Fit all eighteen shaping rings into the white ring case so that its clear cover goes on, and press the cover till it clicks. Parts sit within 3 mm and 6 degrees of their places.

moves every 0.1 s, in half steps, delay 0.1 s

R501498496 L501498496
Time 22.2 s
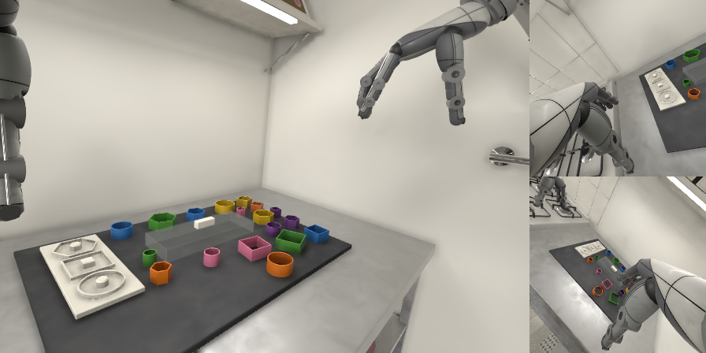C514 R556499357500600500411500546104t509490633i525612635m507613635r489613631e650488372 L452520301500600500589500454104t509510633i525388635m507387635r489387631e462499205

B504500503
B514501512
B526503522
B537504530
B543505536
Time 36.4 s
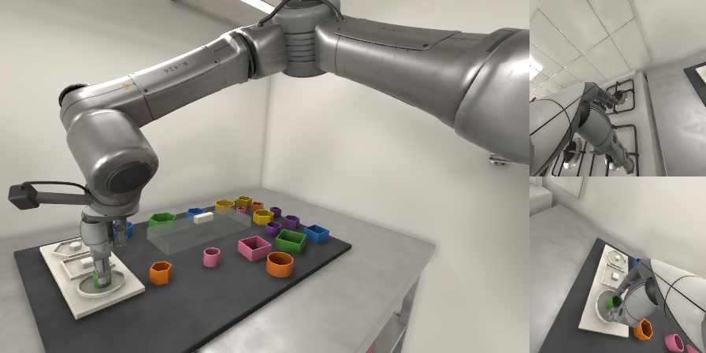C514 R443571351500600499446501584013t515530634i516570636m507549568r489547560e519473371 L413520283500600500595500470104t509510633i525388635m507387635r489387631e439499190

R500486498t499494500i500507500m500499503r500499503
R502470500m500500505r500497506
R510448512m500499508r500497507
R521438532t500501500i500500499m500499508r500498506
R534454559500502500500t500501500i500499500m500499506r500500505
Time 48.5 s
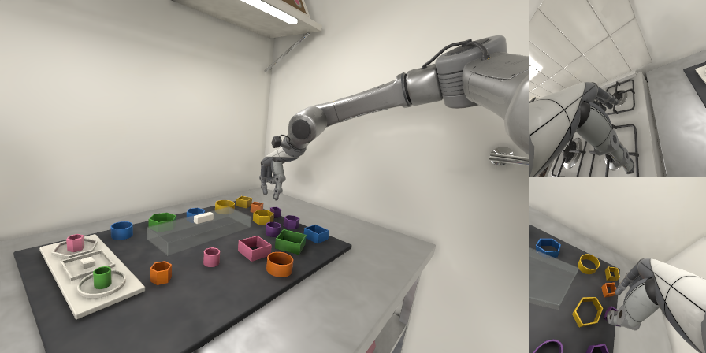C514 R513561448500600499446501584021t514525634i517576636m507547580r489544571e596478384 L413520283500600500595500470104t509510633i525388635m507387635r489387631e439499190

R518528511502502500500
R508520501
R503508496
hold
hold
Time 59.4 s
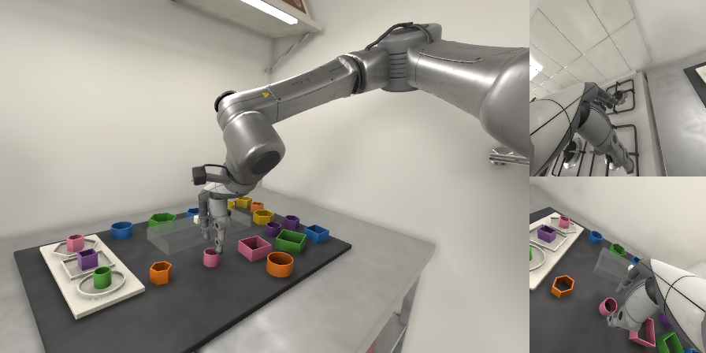C514 R483569378500600500446500584026t514522634i516580636m507547580r489544571e566474387 L413520283500600500595500470104t509510633i525388635m507387635r489387631e439499190

R500522498t500501500i500497500
R500516498t501504500i500494500
R502510498i500494500
Rt501504500i500494499
Rt501503501i500495500
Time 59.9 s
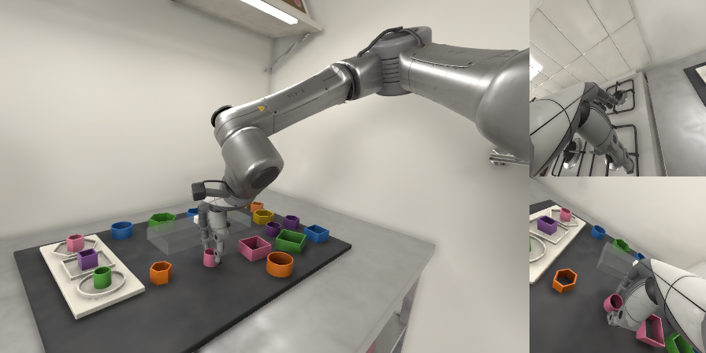C514 R483574379500600500446500584020t514525634i517574636m507547580r489544571e564476387 L413520283500600500595500470104t509510633i525388635m507387635r489387631e439499190

Rt501503500
R500496498t500501500i500499500
R500488498t500505498i500495498m500500499r500500499
R501474496t500509498i501491497m500500496r500500497
R494454491t500511497i501490497
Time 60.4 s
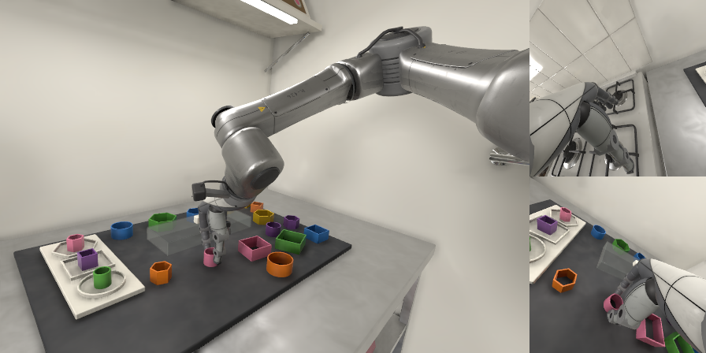C514 R483573379500600500446500584017t515527634i516572635m507547580r489544571e564476387 L413520283500600500595500470104t509510633i525388635m507387635r489387631e439499190

R483440483t501511498i502490498m500500497r500500497e493478493
R461446469t500511498m500500497r500500497
R437460452t500511498m500500497r500500497
R424480446t501510498m500500497r500500497
R423492444t501510498m500500497r500501497
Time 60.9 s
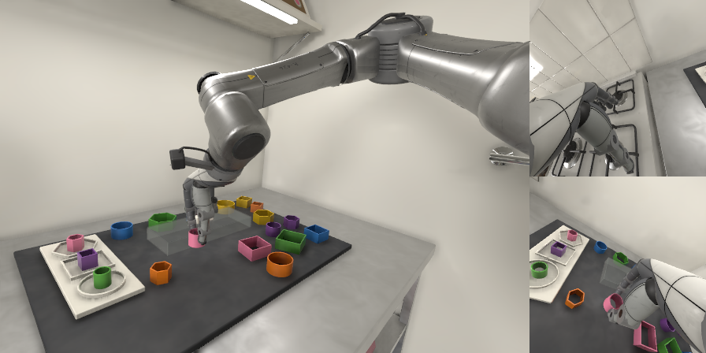C514 R474561372500600500446500584015t515528634i517571635m507548574r489544566e558471385 L413520283500600500595500470104t509510633i525388635m507387635r489387631e439499190

R425498442t501510498m500500497r500501497
R427498442t501510498m500500497r500501497e402496467
R432498445t501510498m500500497r500501498
R438498450t501510498m500501497r500501499
R450504461t501510498r500501499
